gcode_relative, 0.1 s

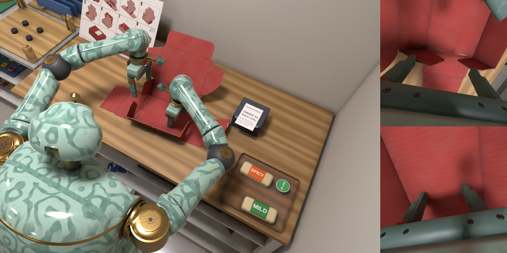R 595 -57 836, -1 14 -99, 100 7 0, 70. L 618 105 923, -12 -7 -99, -99 -7 12, 109. Base. Camera -15 -395 1821, 51 22 -83, 46 -89 5

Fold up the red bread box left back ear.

T1 G91 G1 X0.0 Y0.0 Z0.0 A0.0 B0.0 C0.0 S69.9
T2 G91 G1 X-8.9 Y-0.2 Z-0.7 A0.0 B0.0 C0.0 S107.7
